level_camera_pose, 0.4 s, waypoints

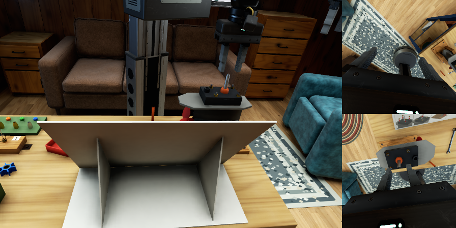R 184 209 596, 0 100 0, -98 0 -18, 38. L 565 116 796, 0 100 0, -80 0 -61, 110. Base. Camera 484, 4 54 84, 100 -8 0
R546552399500600500402500482038 L641529449500600500420500439110 B500500500

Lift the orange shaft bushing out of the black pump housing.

R546568399500600500402501482038
